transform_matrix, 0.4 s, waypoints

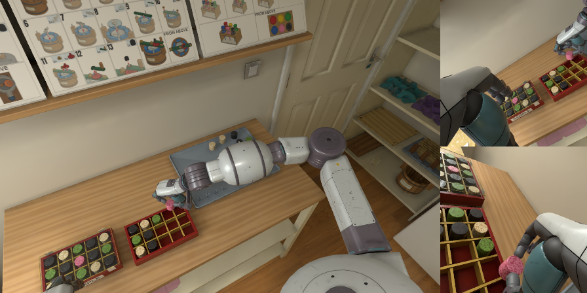R 743 146 85, 3 3 -100, 71 70 4, 16, tips 24 32 134, 26 82 135, 9 55 81. L 425 450 331, 0 -1 -100, -100 -1 0, 119, tips 21 14 152, 30 -130 154, 6 -130 154. Base. Camera 199 222 1024, 58 -32 -75, -47 -88 1
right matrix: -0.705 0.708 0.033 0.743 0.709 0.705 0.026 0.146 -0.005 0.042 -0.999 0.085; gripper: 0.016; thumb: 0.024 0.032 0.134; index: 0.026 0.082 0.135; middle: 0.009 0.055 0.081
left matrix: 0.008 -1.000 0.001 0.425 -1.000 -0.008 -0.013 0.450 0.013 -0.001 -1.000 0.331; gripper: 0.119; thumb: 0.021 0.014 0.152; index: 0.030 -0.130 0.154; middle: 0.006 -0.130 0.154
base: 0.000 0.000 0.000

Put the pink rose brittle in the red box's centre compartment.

right matrix: -0.707 0.707 0.033 0.687 0.707 0.706 0.027 0.211 -0.004 0.042 -0.999 0.081; gripper: 0.001; thumb: 0.024 0.034 0.132; index: 0.027 0.078 0.134
left matrix: 0.008 -1.000 0.002 0.425 -1.000 -0.008 -0.014 0.450 0.014 -0.002 -1.000 0.331
